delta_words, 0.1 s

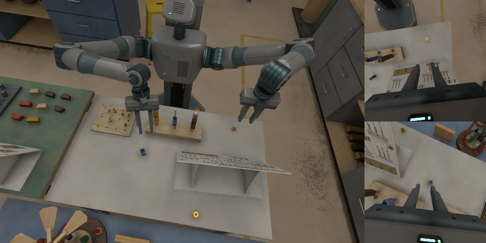R -109 764 414, 5 93 -37, -99 0 -14, 36. L 315 671 432, 0 100 0, 99 0 -14, 36. Base. Camera 1756, 6 85 52, 100 -7 0

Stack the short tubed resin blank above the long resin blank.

R left 21 down 42 near 56 tipnear 1 ccw 6 L right 0 tipaway 0 B500500500
